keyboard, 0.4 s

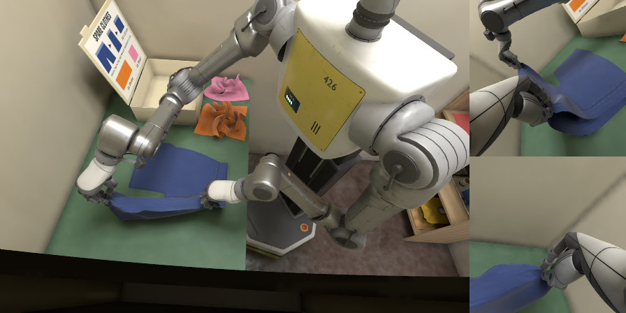R -365 675 237, -13 99 -8, -66 -14 -74, 0, tips 17 42 133, 24 56 135, 3 50 134, -11 50 131. L -36 745 257, -16 98 -9, 98 14 -17, 0, tips 20 -56 130, 25 -71 135, 6 -68 134, -11 -65 131. Base. Camera 1654, 3 87 50, 100 -3 0

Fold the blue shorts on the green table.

R> r2 w7 L> d1 r1 w5
